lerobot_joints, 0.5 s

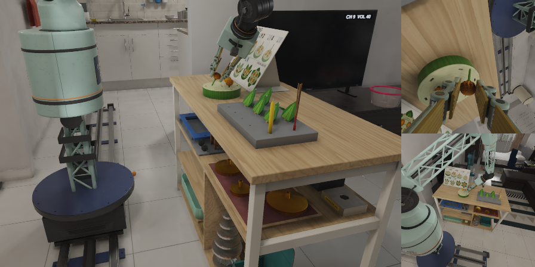R joints 38 56 100 30 61 -119, 620 -269 852, -13 65 -75, -81 37 45, 31. Torso joints 167. Camera 218 -1436 1119, 25 88 -40, 96 -27 0
{"j1.pos": 37.7, "j2.pos": 56.3, "j3.pos": 99.5, "j4.pos": 29.8, "j5.pos": 61.1, "j6.pos": -118.8, "grip.pos": 17, "t1.pos": 166.7}

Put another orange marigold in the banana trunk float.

{"j1.pos": 40.7, "j2.pos": 55.8, "j3.pos": 105.2, "j4.pos": 42.9, "j5.pos": 59.9, "j6.pos": -149.0, "grip.pos": 14, "t1.pos": 166.7}
